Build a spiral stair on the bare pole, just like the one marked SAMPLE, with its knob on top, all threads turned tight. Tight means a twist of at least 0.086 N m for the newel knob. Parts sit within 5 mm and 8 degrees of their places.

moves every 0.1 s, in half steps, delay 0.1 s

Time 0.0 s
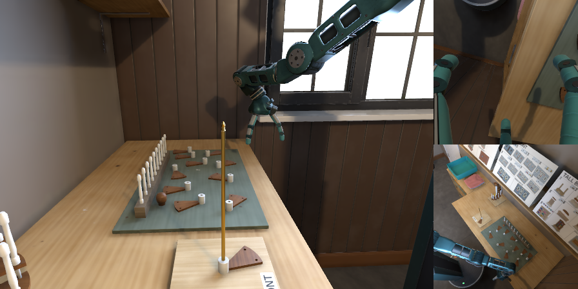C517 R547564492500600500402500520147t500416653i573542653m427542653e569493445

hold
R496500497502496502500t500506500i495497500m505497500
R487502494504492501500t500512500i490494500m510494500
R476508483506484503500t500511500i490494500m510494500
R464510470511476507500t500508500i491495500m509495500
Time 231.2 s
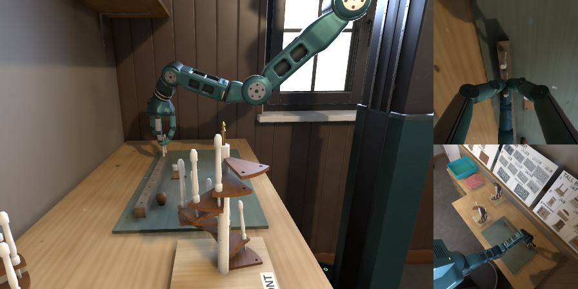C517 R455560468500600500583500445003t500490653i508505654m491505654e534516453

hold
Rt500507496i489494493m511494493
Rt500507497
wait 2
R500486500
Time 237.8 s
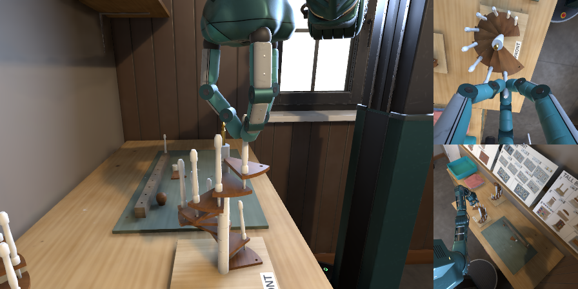C517 R511516323501600499595498468001t500491652i507504652m492505652e556475374

Rm510492493
Rm510492494
R500500500500500502500m510492494
R500500502499500504500m510492494
R502500502497500506500m510492493
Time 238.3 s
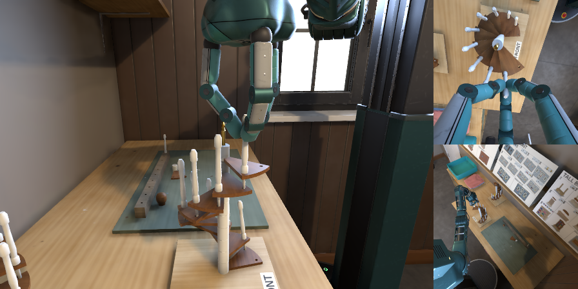C517 R511516323500600499595499468001t500491652i507504652m492505652e556476374

R502500502497500506500m510492493
R502500502499500506500t500504498i495496497m506495497
Rt500501500i499500500m501500500
Rt500499500i501500500m499500500
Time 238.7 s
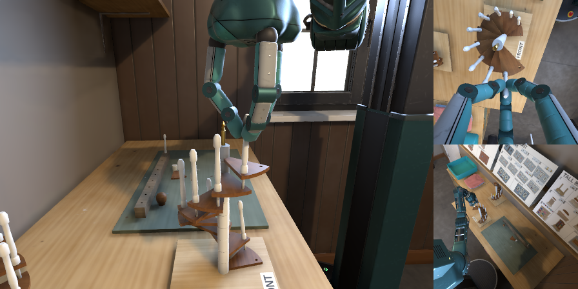C517 R511516323496600497595503468002t500491652i508504652m492505653e558480375

Rt500498500i501501500m499501500
R498502500t500498499i502501499m498501499
Rt500497500
Rt500493500i507504500m494503500
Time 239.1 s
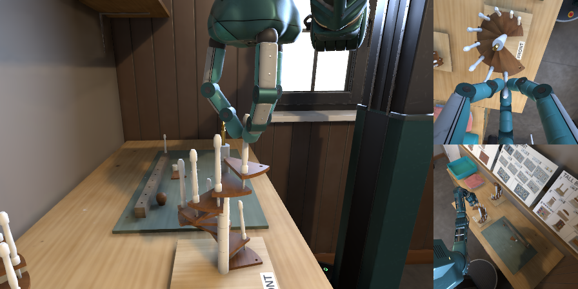C517 R511516323496600497595503468006t500488652i509505652m490506652e558481375

Rt500495500
Rt500496500
hold
hold
hold
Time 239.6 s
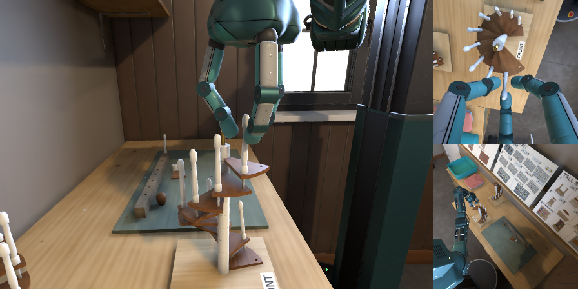C517 R511516323496600497595503468019t500482652i516509652m485509653e558481375

R500490500498506500500
R502478500498512500500
R502466502500516500500
R501460504500520500500t500497501i503502500m497502500
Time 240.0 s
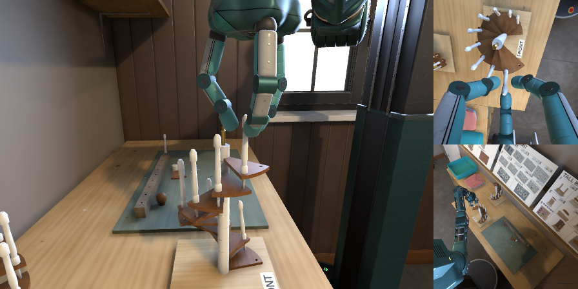C517 R511513323496600497593503463020t500482652i516509652m484509653e558479374

R491464509500518502500t500495501i505503500m495503500
R476474519501512504500
R457482540499508506500t500497500
R439488558497508510500
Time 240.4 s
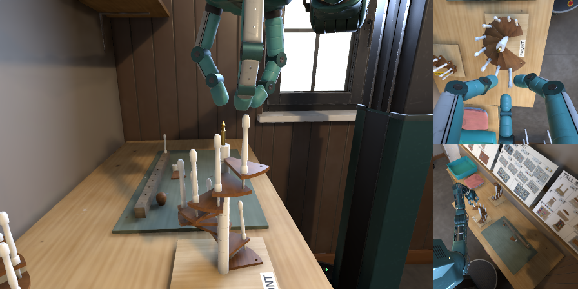C517 R508506326493600497588505453029t500477653i520512652m480512653e556473373

R433506577495508511500
R437522589495506511500
R445542604496504513500
R452558613498504512500
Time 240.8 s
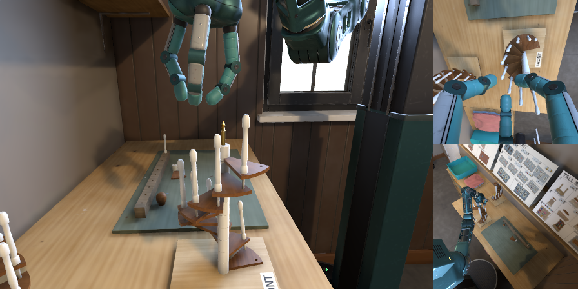C517 R494509343485599494585510448031t500476653i521512653m479512653e550486381

R461570622497506510500
R468574627497506508500
R477578632497504508500
R481578632499504508500
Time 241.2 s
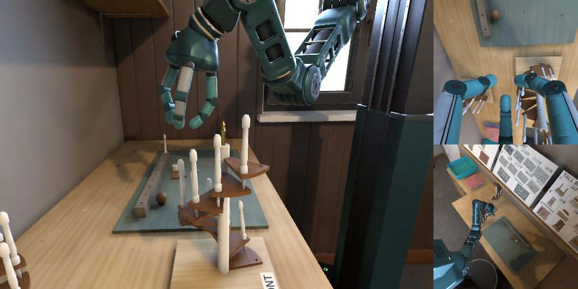C517 R486524369477597492582515445031t500476653i521512653m479512653e549509399

R481578632501506504500
R479576634500508502500
R477574632498510502500
R475570630498512502500
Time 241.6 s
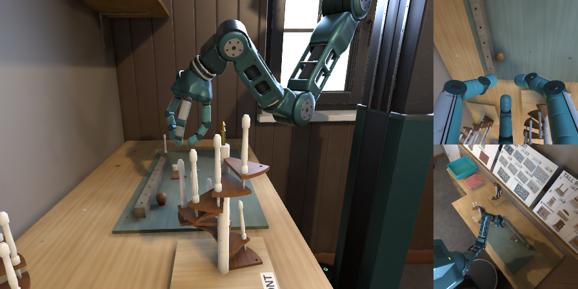C517 R481540398474596492579517441031t500476653i521512653m479512653e554525419

R469568631498514500500
R464566630498514498500
R462564628500516498500
R463560620500516498500
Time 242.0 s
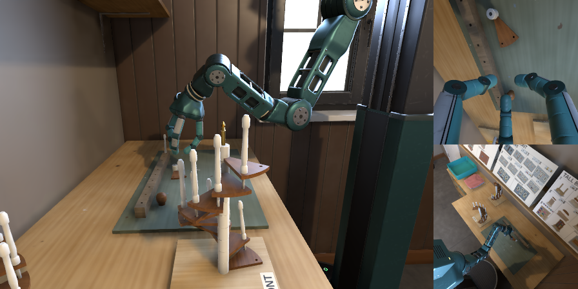C517 R475555426474596493573515433031t500476653i521512653m479512653e558532435

R467550601498514498500
R474540580498512500500
R483532553500510500500
R489524528
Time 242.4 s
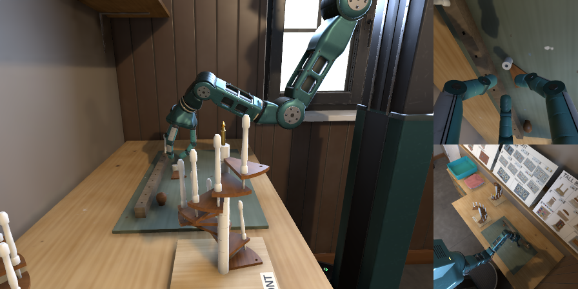C517 R468565447475597494566512426031t500476653i521512653m479512653e557532443

R495512511
hold
R500500500
hold
R500502500
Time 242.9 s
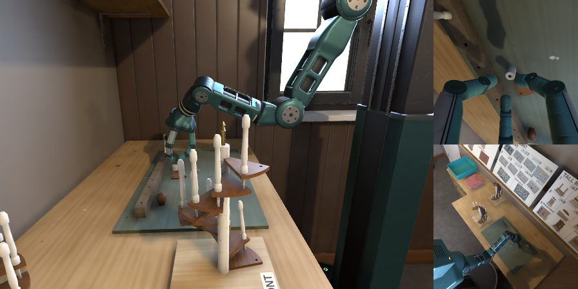C517 R467568449475597494565513425031t500476653i521512653m479512653e557532445

R500508500
R500518500
R500528500
R502534500500502500500
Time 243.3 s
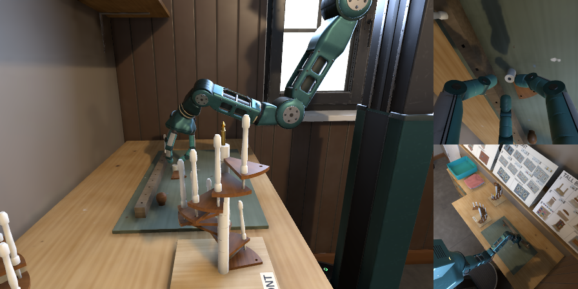C517 R467570449475597494565513425031t500476653i521512653m479512653e557532445

R502532500
R502524500
R500512500
hold
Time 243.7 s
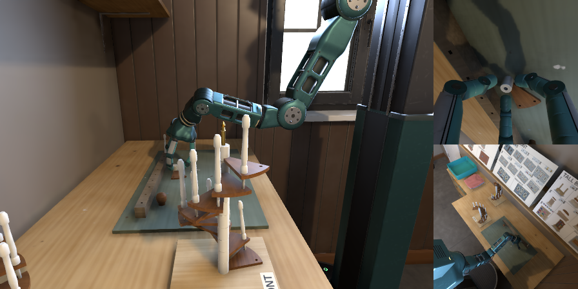C517 R468576449475597495564513424031t500476653i521512653m479512653e559533445

hold
Rt500503500i497499500m503498500
Rt500506500i496497500m505497500
hold
Rt500506500i495497500m505497500
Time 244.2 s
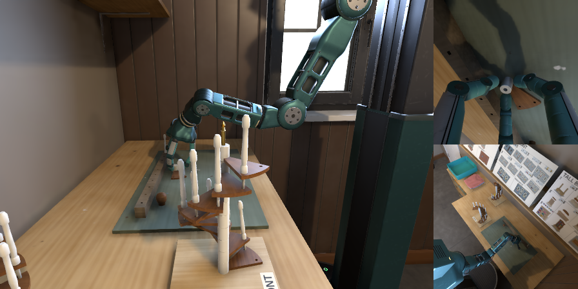C517 R468576449474597495564513424024t500480653i518511653m483510653e559533445

Rt500505500i495497500m505497500
Rt500505500i495497500m505497500
Rt500501500i499500500m503498500
Rt500505498i494497497m506497497
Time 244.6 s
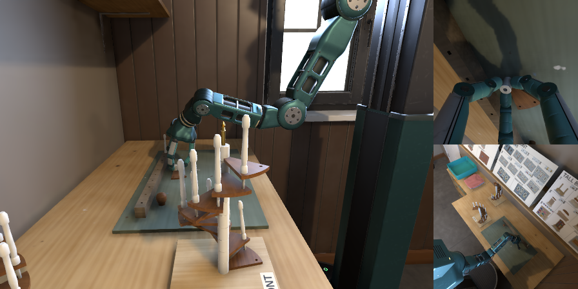C517 R468576449474597495564513424015t500485653i515508653m486508654e559533445

Rt500509495i489494493m511494493
Rt500512494i485492492m514492491
hold
hold
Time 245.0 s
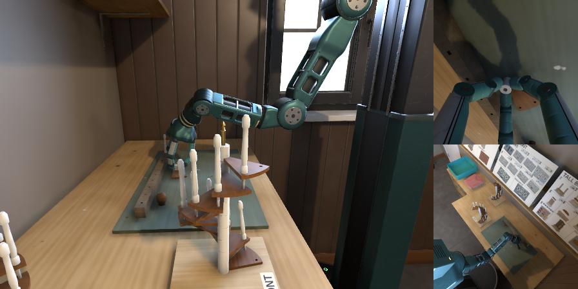C517 R468576449475597495564513424012t500486652i513508652m488507652e559533445

R500486500
R500474500
R499472496500498500500
R501474490
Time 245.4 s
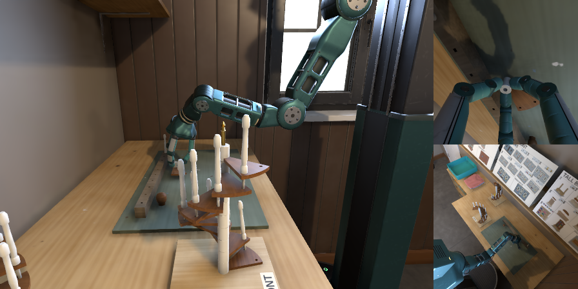C517 R468574449474597495564513424012t500486652i513508652m488507652e558533445

R500474472500494500500
R502470449500488500500
R506464425500480502500
R512456406500476502500
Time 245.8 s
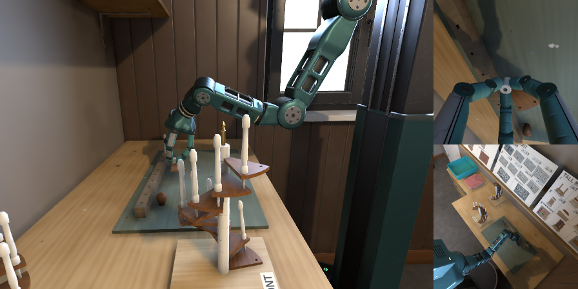C517 R468567441474596493569513429012t500486652i513508652m488507652e557532443

R522448392500472502500
R530442385500468502500
R539438384501468504500
R546436389501468504500
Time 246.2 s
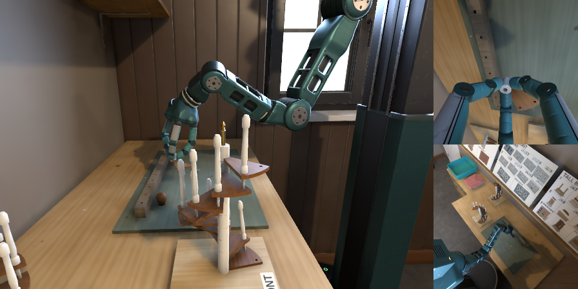C517 R473555417474596488583515446012t500486652i513508652m488507652e558532436

R551434393500466502500
R551432393500466500500
R548430391502468500500
R544432389502468498500
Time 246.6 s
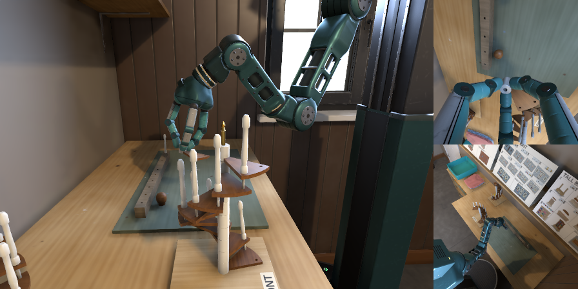C517 R484541394476595483593518467012t500486652i513508652m488507652e559530427

R540432386503468496500t500511494i488491492m512492493
R535432384503468496500
R533432385503470494500i488491492m512492493
R533434385505470493500i488491493m512492493
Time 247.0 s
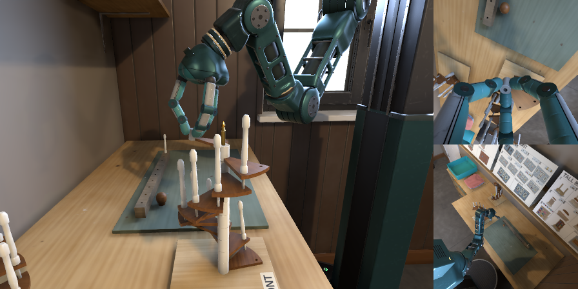C517 R492526369482597481598516490012t500486652i513508652m488507652e555522412

R536436388505472493500i488491493m512492493
R537440398503474494500i488491493m512492493
R535450415503478494500i488491493m512492493
R529464432503482496500i488491493m512492493
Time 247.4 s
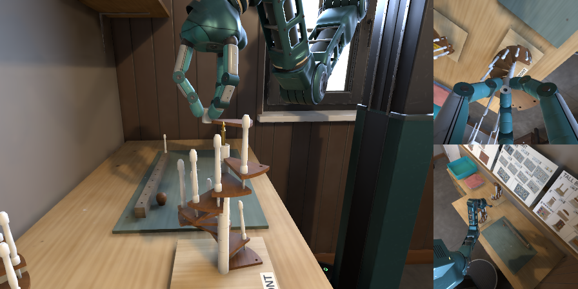C517 R500513346491598482599511511012t500486652i513508652m488507652e552508395

R522482455502488498500i488491493m512492493
R515494472500492498500i488491493m512492493
R506500487i488491493m512492493
Ri488491493m512492493
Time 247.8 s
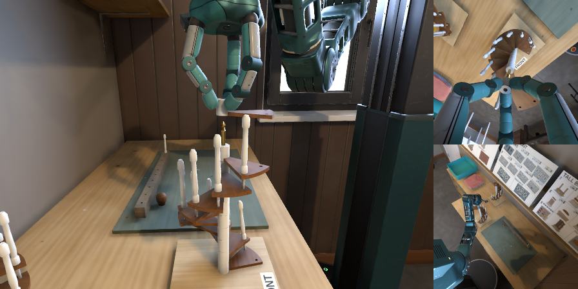C517 R504510337494598484598509519012t500486652i513508652m488507652e553501389

Ri488491493m512492493
Ri488491493m512492493
R500502502t500510495i489491493m510493494
R500510502502500500500t500508496i491492494m508494495
R500516500t500507497i492493495m507495496
R500522500t500506497i494494496m506495496
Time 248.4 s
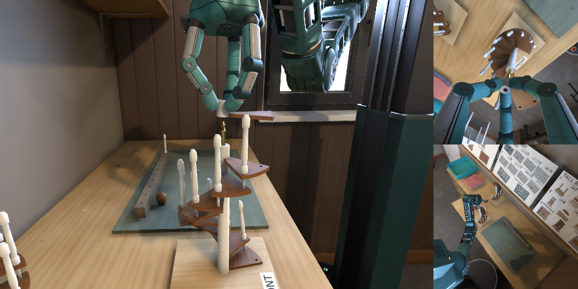C517 R505511337494598484598509519012t500486652i513508652m488507652e553501389

R500522500i494494496m506496497
R500514500i495495497m505496498
Rt500505498i495495497m505496498
Ri495495497m505496497
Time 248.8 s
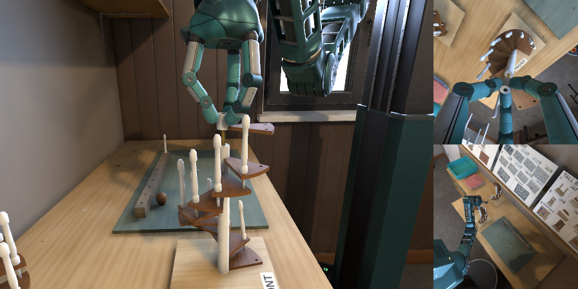C517 R504515337494599484598509520013t500486652i514508652m487507652e554503390

Ri495495497m505496497
Ri496495498m504496498
R498506500500506498500i496495498m504496498
R498510500500510498500i496495497m504496498
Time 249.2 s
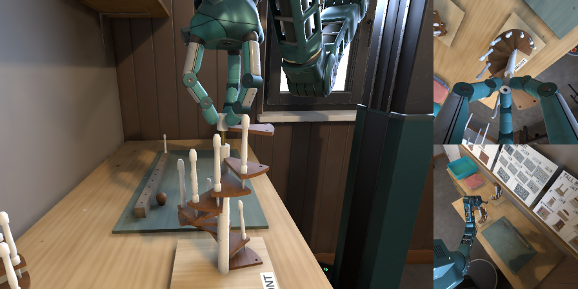C517 R505515337494599484598509520013t500485652i514508652m487507652e554503390

R500514502500518498500i495495497m504496498
R500516502498522496500i495495497m504496498
R500516500498518496500i496495498m504496498
R500512500500510498500i496495497m504496497
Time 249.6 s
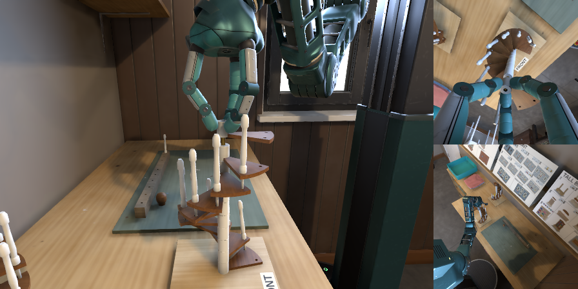C517 R504518337495599484599507508013t500486652i514508652m487508653e554504390

R500512500500506500500i496495497m504496497
R500512500i495495497m504496498
R500508500i496495498m504496498
Ri496495498m504496498
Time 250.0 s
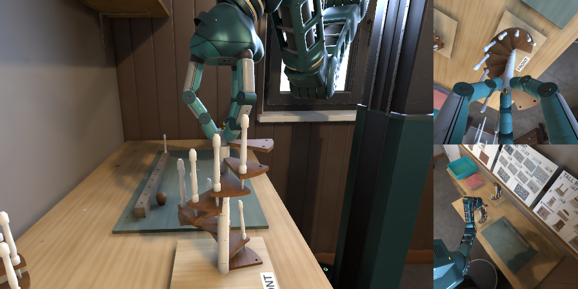C517 R504520337494598484600506502013t500486652i514508652m487507652e555504390

Ri496495498m504496498
Ri496495498m504496498
Ri496495498m504496498
Rt500503499i497497499m503498499
Rt500501500i500499500m501500500
Rt500499500i501500500m499500500
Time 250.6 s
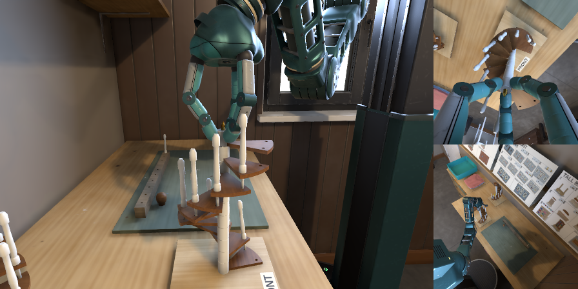C517 R504520337494598484600506502014t500485652i514508652m487508653e555505390

Rt500499500i502501500m499501500
R500502500t500498500m498501500
Rt500497500i502501500m498501500
Rt500493500i506503500m494503500
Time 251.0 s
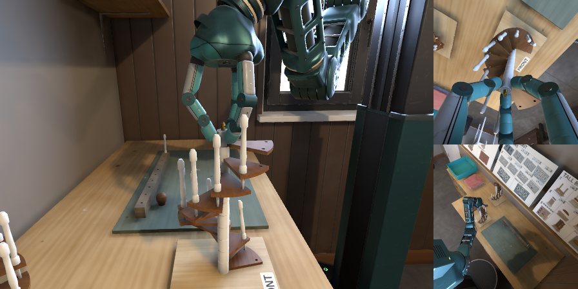C517 R504521337495599484600506502017t500484653i515509653m485509653e555505390

Ri505503500
hold
hold
hold
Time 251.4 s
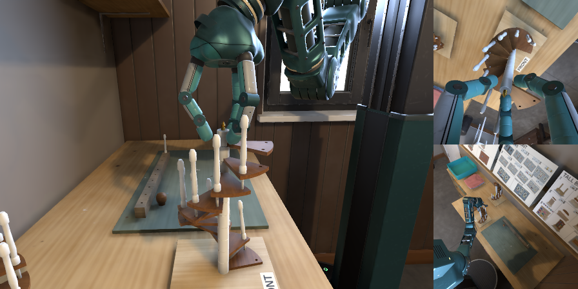C517 R504521337494598484600506502030t500477653i520512653m480512653e555505390

hold
R500486500
R500472502
R498464502
R493466507t500504500i497498500m504498500
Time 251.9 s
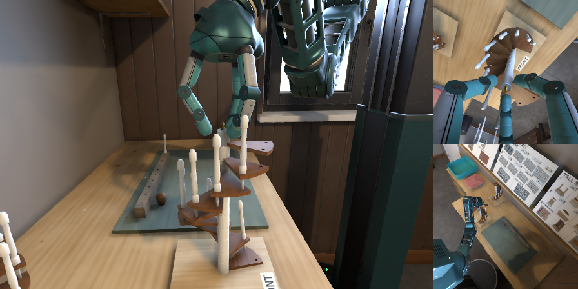C517 R504518337494598484600506502030t500477653i521512653m480512653e555503389

R479466525500502502500t500502499i497499499m503498499
R465466545498504502500t500505498i494496497m507496497
R454472568498508502500t500501500i499500500m501499500
R445480590499508504500t500503499i497498499m504498498
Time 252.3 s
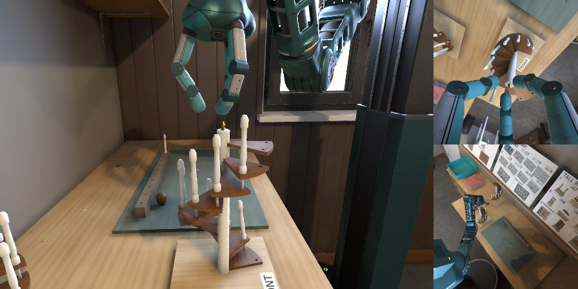C517 R500511342493598483600507501023t500480652i517510651m483510652e551501390

R444496610501510504500t500503499i497498499m504498498
R445512622502510502500t500499501i501501501m499500501
R450528631504510499500t500501500i498499500m502499500
R455538637506512497500t500499501i501501502m498501502
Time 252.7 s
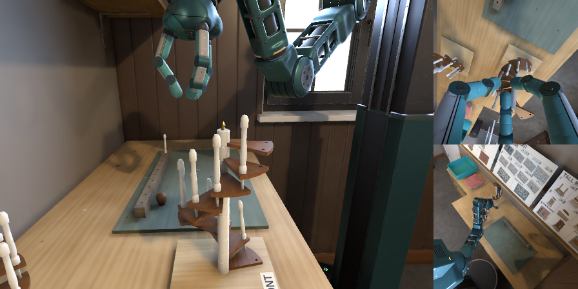C517 R489509364490598483599509494017t500483651i515509651m487508651e543505401

R461548638506514497500t500502499i498499499m502499499
R465556636505514495500t500499501i501501501m498501501
R467560633505514495500
R467560631505514493500t500499501
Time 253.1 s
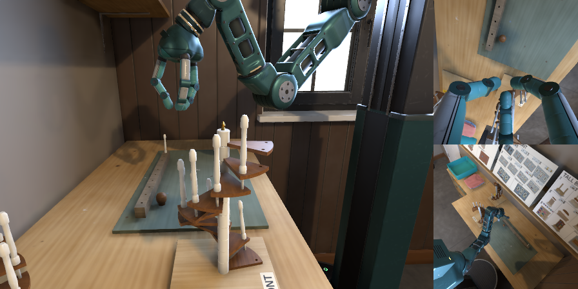C517 R480519394491599488598507484017t500483652i515509652m486508651e540514418

R467562631505516493500
R462562630503520494500
R458558630503522494500
R456554631505520493500
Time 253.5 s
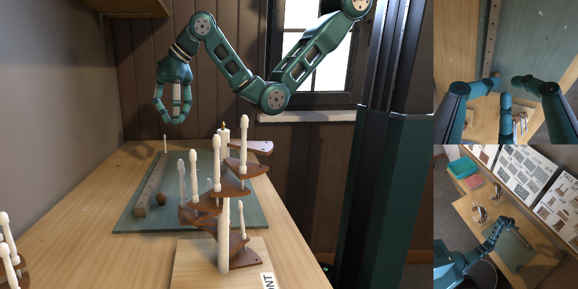C517 R473532422494599491596503472019t500481653i516509653m485509652e540520434

R454548631505520495500
R452542631505522495500
R454536629506522497500
R457530622506520499500
